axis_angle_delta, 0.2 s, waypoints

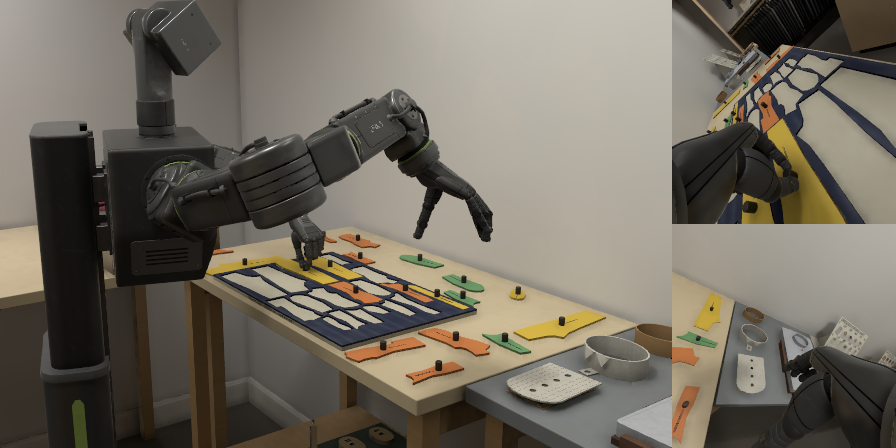R 457 -321 1122, 0 0 -100, 96 -29 0, 81, tips 13 -10 103, 18 89 104, 3 90 105, -11 90 102, -24 88 86. L 408 360 880, 0 1 -100, -35 94 1, 2, tips 12 -29 105, 13 -51 105, 6 -36 61, -8 -34 54, -18 -33 49. Base. Camera -68 -1404 1432, 29 93 -24, 95 -30 0

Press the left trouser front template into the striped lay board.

right position: 0.0 0.0 0.0; thumb: 0.0 0.0 0.0
left position: 0.0 0.0 -0.4; gripper: 0.0; thumb: 0.0 -0.3 0.0; index: 0.0 0.3 0.0; middle: 0.0 0.0 0.0; ring: 0.0 0.0 0.0; little: 0.0 0.0 0.1
